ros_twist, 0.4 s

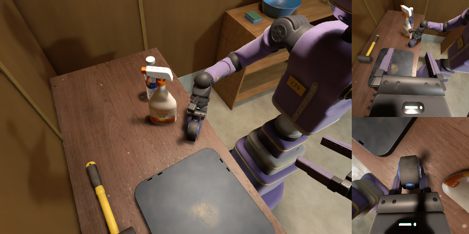R 386 -128 49, 41 47 -78, 75 -66 0, 32. L 352 190 392, 17 -93 -33, -99 -14 -9, 68. Camera 640 230 720, -26 -52 -81, -90 44 1

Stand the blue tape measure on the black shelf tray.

right_twist: {linear: {x: 0.000, y: 0.000, z: 0.082}, angular: {x: 0.00, y: 0.00, z: 0.00}}
right_gripper: {position: 0.022}
left_twist: {linear: {x: 0.000, y: -0.001, z: 0.000}, angular: {x: 0.00, y: 0.00, z: 0.00}}
left_gripper: {position: 0.068}
